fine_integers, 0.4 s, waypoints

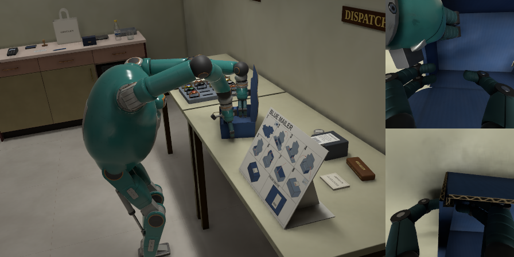R 493 -133 14, 10 0 -100, 2 100 0, 21, tips 0 -21 130, 12 18 131, -12 17 130. L 565 -99 98, -2 -8 -100, 24 97 -8, 46, tips 0 32 130, 12 -31 130, -12 -31 131. Base. Camera 137 -1888 879, 9 91 -41, 99 -13 -9
49319,-13293,1379,350,30456,-20,2108,0,-2057,12964,1152,1787,13080,-1151,1735,13049,56528,-9946,9796,-3742,-31067,1267,4622,0,3228,12965,1152,-3122,13042,-1151,-3085,13074,0,0,0

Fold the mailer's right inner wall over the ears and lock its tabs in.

48830,-13236,1345,357,30458,-27,1629,0,-2332,12977,1151,983,13082,-1152,930,13052,56217,-9901,9780,-3701,-31054,1267,4664,0,3220,12967,1152,-3112,13094,-1152,-3060,13074,0,-6,-1
